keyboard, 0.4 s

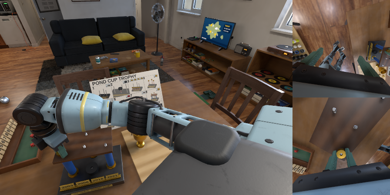R -315 473 300, 0 100 0, 87 0 -50, 26. L -351 216 -110, -1 100 -1, 7 1 100, 110. Base. Head -46 37. Camera 1415, 0 60 80, 100 0 0

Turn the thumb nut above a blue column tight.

R> e30 z13
